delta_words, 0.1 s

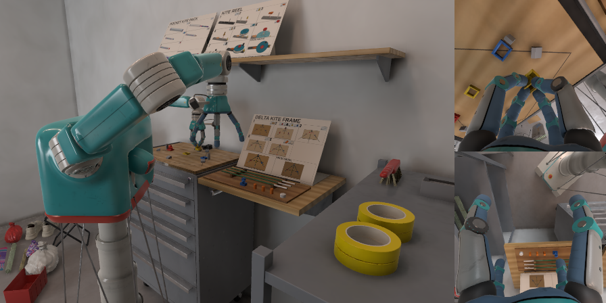R -29 162 837, 0 100 0, -2 0 100, 126, tips 0 -73 123, 72 0 123, 0 72 123, -72 0 123. L -155 315 1471, -1 100 0, 72 0 -70, 7, tips 0 11 122, 14 0 123, 0 -9 122, -14 0 123. Base. Camera 431, 0 24 97, 100 0 0

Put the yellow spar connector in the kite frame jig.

R right 0 tipaway 0 L left 24 down 2 away 48 ccw 1 close 7t500490495i485500493m500515491r515500493 B500500500
